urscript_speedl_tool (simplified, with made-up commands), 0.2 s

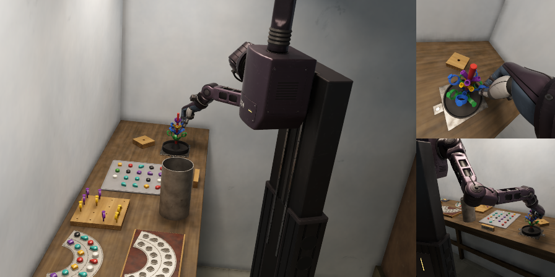R -29 776 1869, -19 94 -26, -59 10 80, 0, tips 13 36 105, 14 45 105, 5 37 58, -8 34 51, -18 34 46. Base. Camera 1740, 4 41 91, 100 -10 0

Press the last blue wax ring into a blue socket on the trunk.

speedl(in_tool([0.000, 0.000, 0.000, 0.00, 0.00, 0.00]), a=5)
rq_move(255)
set_thumb([0.000, 0.000, 0.000])
set_index([0.000, 0.000, 0.000])
set_middle([0.000, 0.000, 0.000])
set_ring([0.000, 0.000, 0.000])
set_little([0.000, 0.000, 0.000])
set_base([0.000, 0.000, 0.00])
